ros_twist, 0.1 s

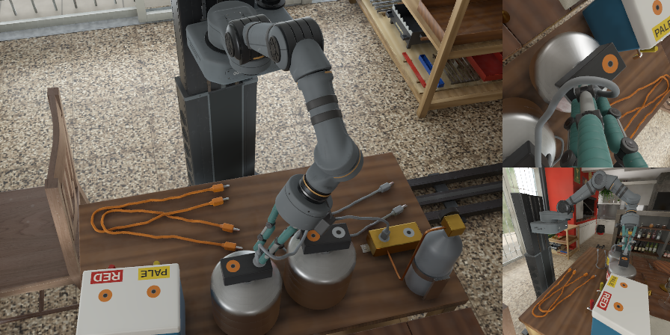R 663 -164 264, -2 -46 -89, -2 -89 46, 21. Base. Camera 1185 -430 1265, -58 25 -77, 39 92 1

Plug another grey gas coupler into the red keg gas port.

twist: {linear: {x: -0.002, y: -0.009, z: -0.063}, angular: {x: 0.00, y: 0.00, z: 0.00}}
gripper: {position: 0.000}
cmd_vel: {linear: {x: 0.000, y: 0.000}, angular: {z: 0.00}}
